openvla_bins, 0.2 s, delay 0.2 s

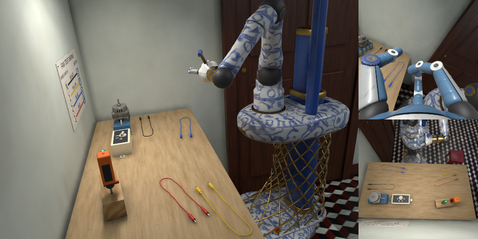R 101 -220 1245, -21 -30 93, 98 -8 19, 42, tips 0 -45 146, -13 -8 124, -23 13 147. Base. Camera 664, -10 -92 -39

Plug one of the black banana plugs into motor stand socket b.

130 145 135 128 128 128 83 128 128 128 128 128 124 128 128 128 128 128 128
